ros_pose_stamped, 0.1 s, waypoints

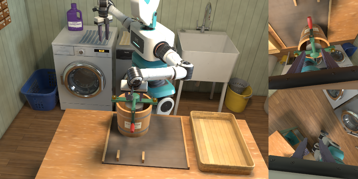R 300 -235 392, 0 0 -100, -95 -32 0, 46. L 364 444 325, -24 -47 -85, 89 -46 0, 61. Base. Camera 877 1492 1139, -37 -75 -55, -91 41 4
right_pose: {position: {x: 0.2996, y: -0.2351, z: 0.3925}, orientation: {x: -0.811, y: 0.585, z: -0.002, w: 0.001}}
right_gripper: {position: 0.0455}
left_pose: {position: {x: 0.3637, y: 0.4439, z: 0.3246}, orientation: {x: 0.822, y: 0.499, z: -0.234, w: 0.142}}
left_gripper: {position: 0.0605}
base: {forward: 0.0000, left: 0.0000, turn_left: 0.000}

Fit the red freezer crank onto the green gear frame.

finished: true
